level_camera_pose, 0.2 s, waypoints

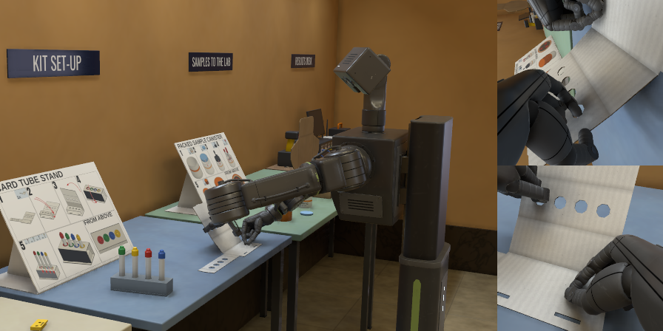R 9 593 2096, -25 81 -54, -92 -1 40, 0, tips 16 35 103, 14 44 104, 6 37 58, -8 34 52, -18 34 47. L -113 540 2034, -71 63 32, -41 1 -91, 9, tips 14 -23 91, 15 -53 92, 5 -38 53, -9 -36 47, -18 -36 43. Base. Camera 605, 0 16 99, 100 -2 0
R502648774475581446408499540000t500500500i500500500m500500500r500500500l500500500 L472635759429563532459501409009t500500500i500500500m500500500r500500500l500500500 B500500500

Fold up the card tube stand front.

R502650774477581446408500540000t498500500i500501500m500500501r500500499 L471635759429563532459501409000t501495498i501505498r501501501
